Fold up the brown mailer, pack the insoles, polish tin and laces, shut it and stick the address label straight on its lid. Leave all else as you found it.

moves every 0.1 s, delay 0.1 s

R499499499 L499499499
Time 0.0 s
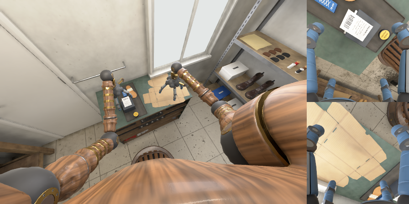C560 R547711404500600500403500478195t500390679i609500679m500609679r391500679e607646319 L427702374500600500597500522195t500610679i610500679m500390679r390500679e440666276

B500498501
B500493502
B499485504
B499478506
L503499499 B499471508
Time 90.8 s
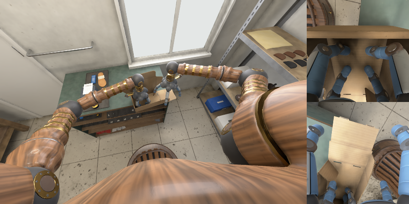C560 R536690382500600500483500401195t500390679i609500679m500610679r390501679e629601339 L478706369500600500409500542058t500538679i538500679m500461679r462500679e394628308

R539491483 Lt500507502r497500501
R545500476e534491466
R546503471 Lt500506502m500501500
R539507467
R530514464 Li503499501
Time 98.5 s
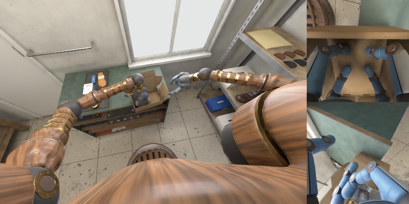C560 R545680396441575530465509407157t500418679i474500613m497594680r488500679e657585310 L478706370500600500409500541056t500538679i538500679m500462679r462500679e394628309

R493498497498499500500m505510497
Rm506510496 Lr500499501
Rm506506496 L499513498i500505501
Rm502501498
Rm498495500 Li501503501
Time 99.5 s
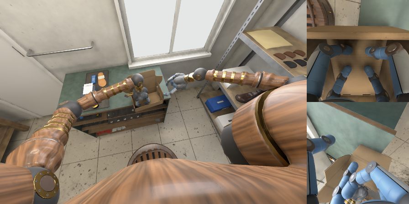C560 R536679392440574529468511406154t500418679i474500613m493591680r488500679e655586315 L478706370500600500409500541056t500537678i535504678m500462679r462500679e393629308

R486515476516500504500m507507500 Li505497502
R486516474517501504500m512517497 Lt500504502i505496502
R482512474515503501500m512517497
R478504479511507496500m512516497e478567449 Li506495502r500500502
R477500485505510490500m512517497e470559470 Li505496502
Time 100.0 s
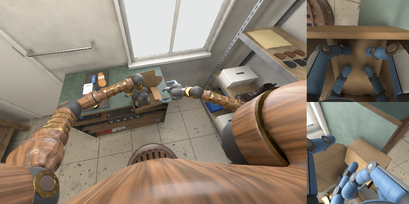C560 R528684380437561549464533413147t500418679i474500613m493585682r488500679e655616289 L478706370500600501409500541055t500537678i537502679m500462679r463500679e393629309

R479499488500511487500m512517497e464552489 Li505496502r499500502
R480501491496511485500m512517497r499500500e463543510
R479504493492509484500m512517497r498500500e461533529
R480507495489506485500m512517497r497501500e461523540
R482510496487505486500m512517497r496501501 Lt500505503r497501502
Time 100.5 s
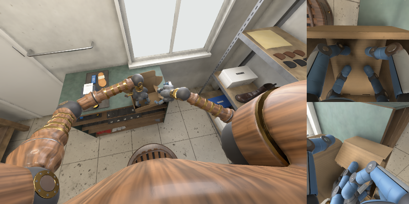C560 R518683376461576553456535417145t500418679i474500613m498583682r489499678e638640288 L478706370500600502409500542054t500537678i538500679m501462679r464499679e393629309

R484513498486503487500m512517497r495502502 Li504497501m499500500
R486515499485502487500
R488517499485501488500 Lt500506503i503498501r496502502
R491516500485500489500m498517497r501499501 Li502498501
R494516500484499490500m496517497r504499500 Lt500507503i501499500r495503502
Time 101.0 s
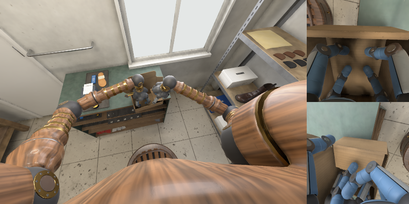C560 R513688376480593530457519412141t500418679i474500613m502578682r487501678e620644310 L478706370500600502409499542053t500536678i540498680m500463679r464498678e394628309

R496516501483498490500m495517497r506498499 Lr494504503
R500515502484498491500m501517498r505499500 Li500500501m501499500
R504516502485498493500m508517497r503501499 Lt500507503i499500501r493504503
R504518499491499493500m512517497r501502499
R501520497500499492500 Lt500508503i498500500r492505503
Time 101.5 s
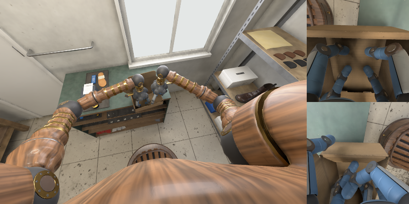C560 R513695378493600500458497409149t500418679i474500613m491587681r491500679e609640326 L479706370500600502409499542054t500536678i540498679m500463679r464498678e394628309

R499520494505498491500 Li498501500
R499519493508497491500m512516497r494497502
R499515494m512517496r491496502 Lr491506504
R499511494505496496500m512517496r491494502 Lt500508504i499501499
Rm512517496r493493502 Lt500509504r490507504
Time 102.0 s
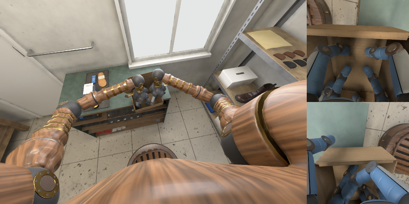C560 R513701378502600504456504410152t500418679i474500613m492589680r484500680e604640328 L479706370499600504409498542054t500536678i538499679m500462679r464498678e394628308

R501506494504495497500r498494501
Rm512517496r505496500 Lr489508505
Lt500510505r488508505
Lr488508505
Lr488507505
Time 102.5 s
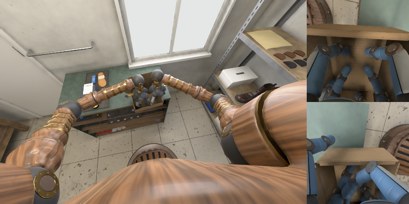C560 R513702378503600505455505411153t500418679i474500613m492591680r483496682e604640328 L479706369500600503409498542054t500536678i537500679m500462679r464500678e394629308

Lr488506504
R501503494 Lr487505504
R501500495501496500500 Lr487504505
R500495496499497502500 Lt500511505
R500489498498497503500 Lm499500500r487503504
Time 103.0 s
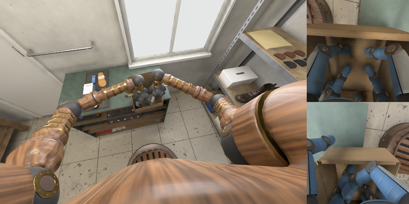C560 R513701378501600503454503411154t500418679i474500613m492592680r485496681e604640328 L479706369500600502409499542053t500536679i537500678m501463678r463502679e394629308

R499484499497497505500 Lr487502504
R498481498495497506500m508507497r504506497 Lt500512504i501500501r488502504
R497479497494496505500m509508496r503510497 Lr488501504
R499479497495497503500t500498499m510509496r503512497e505487511
R503480495497497502500t500497499m509512496r502509497e512482512 Lt500513503r489500503
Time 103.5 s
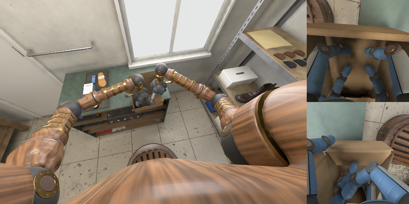C560 R512692377493600496454493411157t500418679i474500613m501595679r488503678e605639328 L479706369500600501409500542053t500535679i537500678m500463679r461503679e394629308

R506485491503498503500m503507499r501502499e519490498 Li501499501
R508491487509499504500t500501500m495497502r500493500 Lm499499501r489499504
R507497485513499505500t500502501m493493503r497489503 Li501499502r490498504
R505499488512500504500m494493502r497488503
R502500494507500502500r497488502 Li502499502r491497504
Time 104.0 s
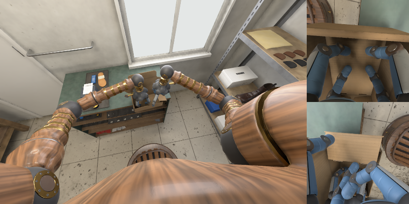C560 R515686372486598510456503410163t500417679i474500613m502600678r488500678e616637323 L478706370501600501409500542056t500539679i537500678m500463679r461503679e393629308

Rr498491502 Lt500509503
Rr499498502 Lt500508503m500499501r491497503
R499500500500500500500r500508501 L499500500500500500500t500507503i503499502r492496503
Rr502512499
Rr502508498 Lt500503501
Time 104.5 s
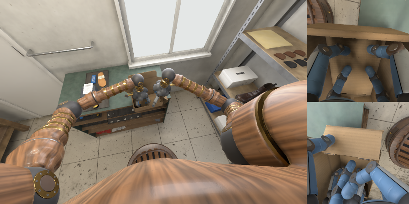C560 R515686371485598514456506410161t500417679i474500613m500598678r486496681e619638319 L479705369500600502409500542063t500545681i538499680m499462680r456499681e394628308

Rt500501500r501502499 Lt500498500i500501499m500501499r498499501
Rr500499499 Lt500497499r499499500
Lt500496499r501499500
R500501498503500500500 L499505498t500495499
R501503495511500502500 L498512498498500500500t500496499i499500500r503500499
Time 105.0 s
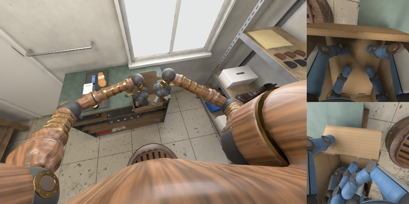C560 R516686371484598514456506410160t500418679i474500613m500598678r488500679e619638318 L479706369501600502409500542059t500541680i538500679m499463679r457499681e393628307

R500503493517501504500 L497517497497499500500t500496499r504500499
R499503494517501505500 L498518497t500497499r505501499
R498504498513500504500 Lt500497499r506502499
R498503500 Lt500497499i500501501m501499500r508502499
R499501500502500500500 Lt500497499
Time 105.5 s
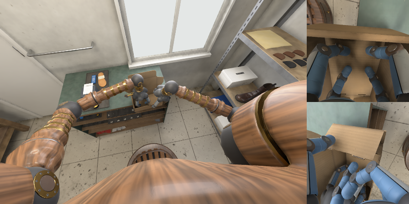C560 R515688371479590538454526415160t500418679i474500613m500598678r488500679e625642308 L478706371500600502409499542057t500539679i538499678m499462678r459498679e393629309

Lr506503499
Lt500497500
L499516496i500503502m502500501
R498500499503500501500 L499513496t500497500r502503500
R497500498506501502500 L499511496m502501502r500503500
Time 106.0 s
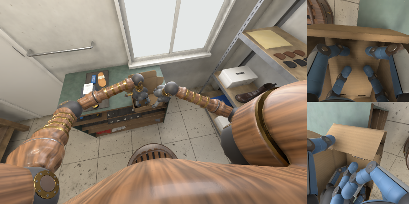C560 R515687371478589540454527415160t500418679i474500613m500598678r488500679e626642306 L478706370499600501409499542057t500538678i537499678m499462678r465500678e394628309

R497500496508502502500 L499508496t500497500i501504502r499502501
R497500496508502502500 L499505495r498502501
R497501496507501502500e502506486 L499503496m503500501r498501501
R497500497506501502500 L499501497m504499501
R497499500504501501500 L499501499500502500500i504502501r498499500
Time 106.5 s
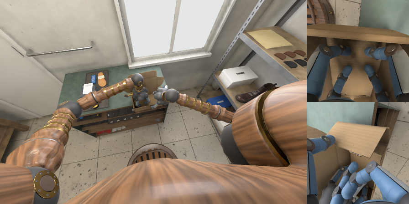C560 R514687369476582552451536421160t500418679i474500613m500598678r488500679e628644299 L478706369500600500409501541052t500535678i535501679m500464679r464502679e394629308

R497499504 L499501501t500501500m502498501r498499500
R497500506 L499501503500503500500t500502501i504501501
R498500508m499499501 L499501505500503500500r499499500
R497500508m497497502 L500501505500503500500t500502500i503500501m500498500
R497501507m496496502 L501501504500503500500t500502500m500498500r500499500
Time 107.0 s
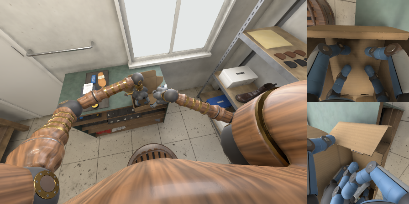C560 R513687372476581553450537422161t500418679i474500613m501599678r488500679e627645299 L478706371500600499411501545053t500536679i539501679m502463679r462501679e394628309

R497501507m495495502 L500502503500503500500t500502500m499498500
R499496505499500501500m494495501 L500502502501503500500i501499500
R503483501494499502500m494496500e502494507 L500504501
R507474499489497503500m494497499e506489510 L500507499i501499500m499498500r500499500
R511477501485495506500m498499499e512484509 L500509499i500499500
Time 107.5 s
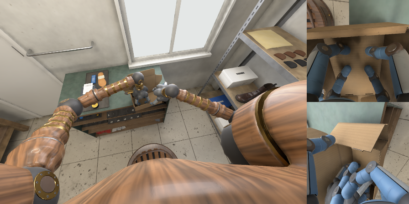C560 R513683375473584548451531418156t500418679i474500613m496594680r488500679e627643302 L478706372500600500413500549056t500538679i539501679m501462679r463501678e395627310

R516484505483494508500m503503499e517482505 L500510499i500498501
R520490509483494510500m505503500e518484500 L500511499
R521493512483494512500m504503500e516486497 Lr499499501
R522497512483494513500 Li499498501m498499501
R523500512484495513500m501501500 Lt500502501
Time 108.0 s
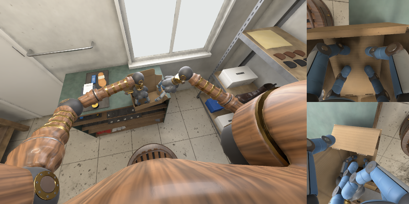C560 R522677378455588517459496409159t500418679i474500613m499597679r488500679e634635304 L478706373500600500413500549056t500537678i539501678m501462678r462500678e395627311

R523504512484496513500
R522508511484497513500
R518512509485498514500 Li498498501m498500502r499499502
R514515506485498513500
R510517504487499511500 Li498497501
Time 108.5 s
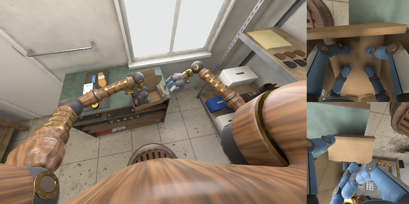C560 R533681383434574488471460413159t500418679i474500613m500597679r488500679e635635303 L478706373500600500413500549056t500537678i539501679m501462679r463500678e395627311

R505517502490500509500 Lt500502501m497499501
R502510500495500505500 Li497497501m497499501
Lr498498501
Li497496501r498498502
hold
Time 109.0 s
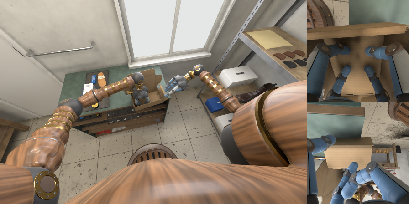C560 R535686383426564479477446419159t500418679i474500613m500597679r488500679e631639303 L478706373500600500413500549056t500538679i539501679m501462679r463501679e395627311

Rt500520500 Lt500502501
Li497496500m497500501
Lr498498501
hold
Li496496500
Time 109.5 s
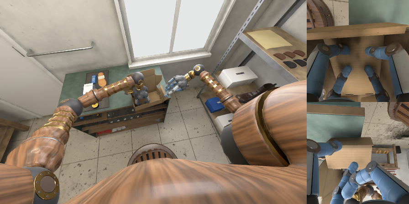C560 R535686383426564479476447419140t500437679i474500613m500597679r488500679e631639304 L478706373500600500413500549055t500537679i539501679m499462679r463500679e395627311

Lr498497501
hold
Lt500503501
Li500498500
Li501499500m498499500
Lr497497502
Li502500501m498498501
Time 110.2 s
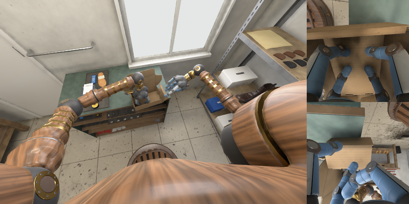C560 R535686383426564479476447419140t500438679i474500613m500597679r488500679e631639304 L478706373500600500413500549055t500538679i535498678m500463679r463500679e395627311

Lt500503502i502501501
R498502501500499500500 L500511498499500499500i503501501
R493507504500495499500 L500511497499499499500i503502501r496497502
R488510504500493499500 L501511495499498500500i504502501
R482510499 L501511494498497500500i504502501
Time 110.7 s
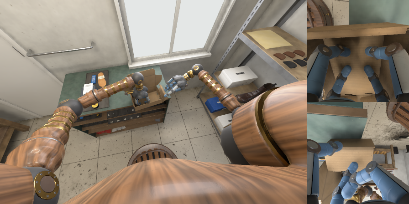C560 R533688384428565476480447418140t500438679i474500613m500597679r488500679e630638306 L478706373500600501412500547055t500537679i536498678m500462679r463500679e395627310

R479507494501499498500e494502506 L501511493498497499500i504502502
R478502491502499496500 L501512491499497499500r495498502
R477499490503500492500r499499501 L501512491498497499500r495498502
R474498490504500488500 Li505500502
R475498491505500486500r499499501 L500512493498499499500m500496502
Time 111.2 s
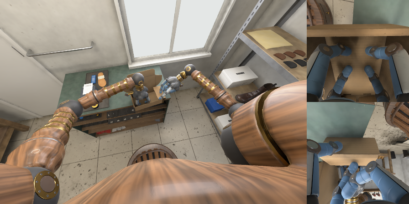C560 R522690381434571476478451416139t500438679i474500613m500597679r488500679e627638311 L478706372500600501410499543054t500538679i535501678m498464678r462500679e395628309

R480499493505500486500 Li506499501m501496502
R486503495505500488500e497487519 Li507499502m501495502
R492511496504500491500t500500499r501499500e496492514 Lm502495502
R496517498503500493500r501499499 Li506499502m503495502r498497501
R498517499503500492500r502499498 Lm503494502
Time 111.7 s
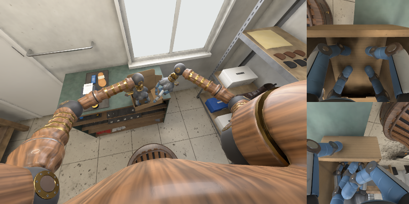C560 R515694378452586483468465412139t500438679i474500613m500597679r487500680e626632319 L478706372500600502409499542054t500538679i537501678m497464678r461500679e395628309

R498514499503500490500r503499498 Lt500502501i507498502m504494502r499497501
R496509498505500486500r502499498
R496505499507500484500t500500501 Lm505494503r499498501
R496502500507500484500r501499500 Li507498503m505493503
R496503500507500483500r499498502 Lr500498501
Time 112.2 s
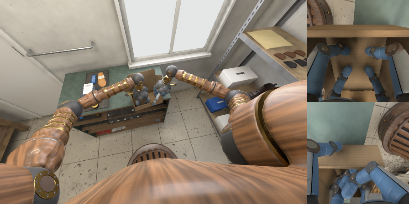C560 R514700378476597492461483409140t500438679i474500613m500597679r489501677e620627329 L478706372500600501409499542055t500538679i538500678m499463679r461500679e395628309

R495505500508500483500r499497502
R494506499508500484500r498496503 Li506498503
R495506499508500486500r498496502
R496505499506500490500r498497501 Lm503494502r501498500
R498503499503501495500r499499499
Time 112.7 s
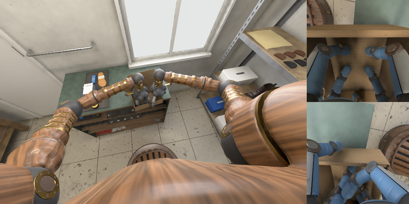C560 R513703379501600506459505409140t500438679i474500613m500597679r487498681e611622339 L478706371500600501409500542056t500538679i538500679m501462679r461500679e395628309

Rr498501499
Rr499502499
Rr501503498 Lr501499500
Rr505503497 Lm501496502
Rr508501496 Lr501500500
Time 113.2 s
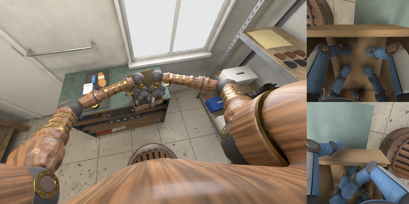C560 R513703379504600507459508409140t500438679i474500613m500597679r485501679e609622341 L478706371500600501410500543057t500538679i538500679m501461679r462499679e395628309

Rr510499496
Rt500517500r502497499 Lm500496502
Rt500509505r498497501 Li506497503r501501500
Rt500511503r509498495
Rt500513502r515496491 Lm500497502r502501500
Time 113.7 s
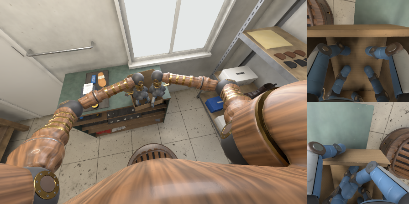C560 R513703379504600507459508409131t500447682i474500613m500597679r488502678e609622341 L478706371500600501410500543057t500538679i538501679m501461679r462499679e395628309

Rt500513501 Lm499497502
Rt500513501 Lr502501500
Rt500513501 L500512495t500501500
Rt500514501 Lr501501500
R498501497499499500500 Li507496503m499497502
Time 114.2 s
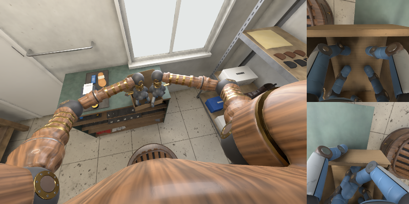C560 R513703379504600508458509410125t500452687i474500613m500597679r496502674e609622341 L478706371500600500410500543057t500539679i537501679m501462679r463500679e395628309

R498502497 Lt500500501
Lm498497502
hold
Lt500500501m498497502r500501500
R498502497 Li508495503
R500500498499499499500 L500511495t500499500
R502498498499499498500 Lm498497502
R504496499500499497500 L500511496
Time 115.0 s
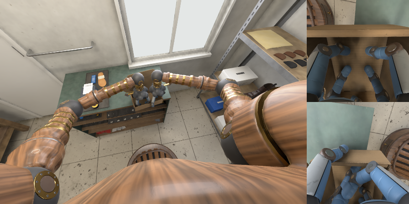C560 R514702380505600508458509410124t500454689i474500613m500598679r496504674e609622341 L478706371500600500410500543056t500538679i538499679m500462679r462500679e395628309

R506494500501499497500
R507493501501499497500t500512498
R508494502501500496500t500512497r511492493 Li507500502
R509494503501500496500t500512497 Lr499500500
R509494503501500496500t500511497r512491492 Li506502503
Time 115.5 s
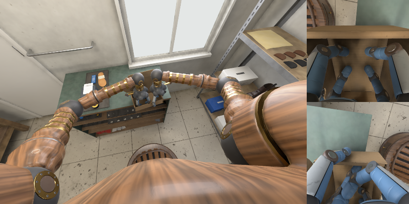C560 R517700380510599509460512409114t500464687i474500613m500598679r494507675e609619343 L479706371500600499410501543054t500536678i538496679m498462679r463501678e395628309

R508495503501500496500t500511497r513490491 Lt500502501i506503502m501497501r498499501
R507497503t500510497r514490491 Lt500503501i506504502m502497501
R506498503501501498500 Lt500504502i506504503
Li505505503
Lt500505502m503497501
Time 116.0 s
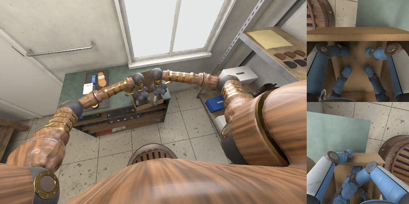C560 R519698381513599509459514410107t500471685i474500613m500598679r493510676e609618344 L479706371501600499409501542054t500535678i539498679m498462679r463500678e395629309

Lt500505502i505505503
Lt500506502r498500502
Li506505503
R503502501 Lm501498502
R503507500 L498512498t500506503
R504511500501499499500 L498513498m501498502
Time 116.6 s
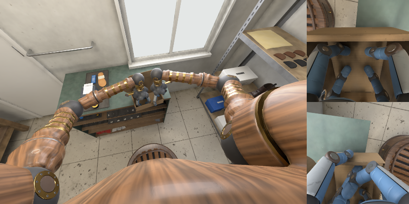C560 R518698381513599510459514410107t500471685i474500613m500598679r494510675e609618344 L479706371501600500409501542055t500536678i538500679m500461679r463500679e395629309

R504515499t500507497 Lt500506503r497500502
R504517499 L498514499t500507502m501498501
hold
R505510501499499498500 Lr496500501
Lm501498501
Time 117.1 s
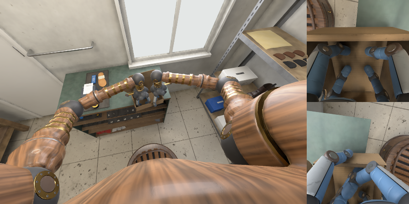C560 R518701381512599511459515410109t500469685i474500613m500598679r495513674e608619344 L479706371501600500409501542055t500537679i538500679m500462679r463500679e396629310

Lr496499501
R504507500 Lt500507503i506503503
Rt500525490r512489492
Rt500527488r514489491 Lr496499502
Lm500498501
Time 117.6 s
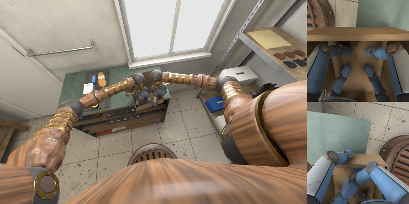C560 R519701382513599511459515410106t500472685i474500613m500598679r494515673e608619344 L479706371500600499409501542055t500537678i538500679m500462679r463500678e396629310

Rr514488491 Lt500508503i507502503r495499502
Rm500498500r514488491
Rm500496501
Rt500522489m500495501r514488491
Lm500499501
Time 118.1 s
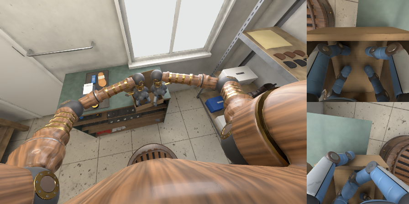C560 R519701382513599511459515410103t500476683i474500613m500598679r494518672e608619344 L479706371500600499409500542055t500537678i538500679m500462679r463500678e396629310

Lr494499502
Lt500509503
hold
hold
hold
Rt500525488m499499501r511489496 Lr494498503
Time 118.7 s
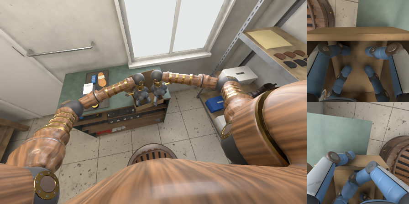C560 R519701382513599511459515410102t500476683i474500613m501598679r494518672e608619344 L479706371500600499409500542055t500537678i538500679m500462679r463500678e396629310

Rt500525487m499498501r510489496
Rm498497501 Li507501503r493498503
Rm498495501r512489495 Lm499499501
Rm498494501r513488493
Rm499493501r514488492 Lt500508503
hold
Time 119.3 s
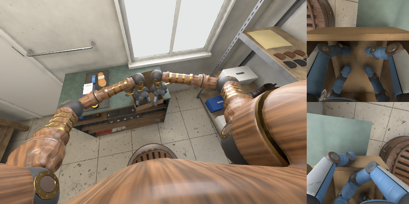C560 R519701382513599511460515410101t500478682i474500613m499598679r493519673e608619344 L479706371500600500409500542055t500537678i538500679m500462679r463500678e395629309

Lr492498503
hold
hold
hold
R500503496
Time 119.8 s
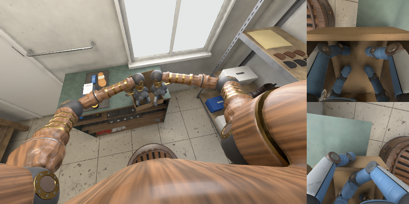C560 R519702382513599511460515410099t500479682i474500613m500598679r494518673e608619344 L479706371500600500409500542055t500537678i538500679m500462679r463500678e395629309

R501501497e500497502 Lr491498503
R502498497e501496502
R502496498e502496502 Li507500502m498499501
R502493499
R502491499t500519489m501501500
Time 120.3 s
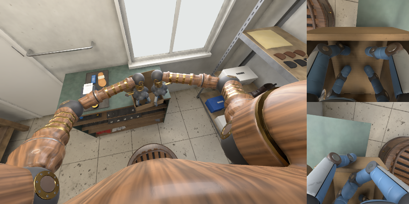C560 R520701381514599510460515410094t500483680i474500613m499597679r494517673e609618344 L479706370500600499410500543055t500537678i538501679m501462679r463500678e395628309

R501490499t500518490r514489491 Li507500503r490498504
Rm502504500r515490491
R499492499t499516491m501502500r516491490
Rt499516490m499500500r517491489
Rt499516490m499498500 Lm497500501
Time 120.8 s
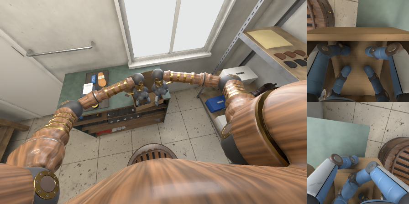C560 R521699381514599510460515410090t500489678i474500613m501599679r493515674e610616344 L479706370501600500410501543056t500537678i538500679m501462679r463500678e395629309

hold
Lt500507503i506499503
Lm496500501r490499504
R498499500498499499500
R497503500496499499500 Lr489499504
R497504500495500499500 Lm496500501
